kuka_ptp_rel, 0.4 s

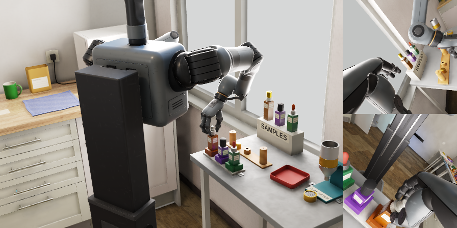R joints 84 22 -123 53 -24 75 40, 482 -14 126, -4 1 -100, -94 34 4, 30, tips 17 24 123, 26 70 125, 6 70 124, -13 40 66. L joints 49 41 -26 70 97 -72 -56, 683 171 285, 8 -26 -96, -27 92 -27, 96, tips 17 13 122, 29 -106 123, 6 -107 125, -18 -107 121. Torso joints 839. Camera -948 -857 898, 74 55 -38, 58 -82 -6

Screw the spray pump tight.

R: PTP_REL {A1 0.07, A2 0.14, A3 -0.04, A4 0.38, A5 0.03, A6 -0.80, A7 1.04}
R: GRIP(8.6)
R: SET_thumb({thumb_x 0.0, thumb_y 0.8, thumb_z 0.1})
R: SET_index({index_x -0.6, index_y -6.0, index_z 0.0})
R: SET_middle({middle_x 0.0, middle_y -6.1, middle_z 0.0})
